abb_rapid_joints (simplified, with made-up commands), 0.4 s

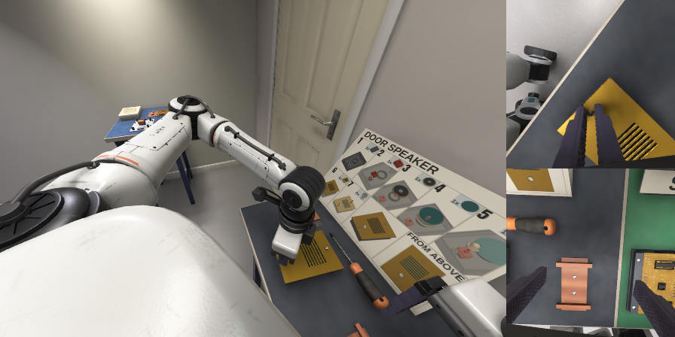R joints 96 36 -90 127 96 -90 -58, 325 -107 129, 0 0 -100, -51 -86 0, 128. L joints 91 46 -102 130 83 -81 -164, 329 158 52, 0 0 -100, 93 37 0, 13. Torso joints 378. Base. Camera 128 63 517, 53 58 -62, 73 -68 0
T_ROB_R: MoveAbsJ [96.1,35.9,-90.5,127.0,96.0,-89.5,-58.4], v10, fine, tool0;
T_ROB_R: g_MoveTo 127.5;
T_ROB_L: MoveAbsJ [91.0,45.8,-101.8,129.8,83.4,-81.3,-163.5], v10, fine, tool0;
T_ROB_L: g_MoveTo 12.8;
Set_torso [377.6];
Set_base [0.0,0.0,0.0];

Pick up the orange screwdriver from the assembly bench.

T_ROB_R: g_MoveTo 128.0;
T_ROB_L: MoveAbsJ [91.1,45.9,-100.8,130.0,84.1,-82.1,-154.8], v20, fine, tool0;
T_ROB_L: g_MoveTo 22.8;
Set_base [0.1,0.0,0.0];
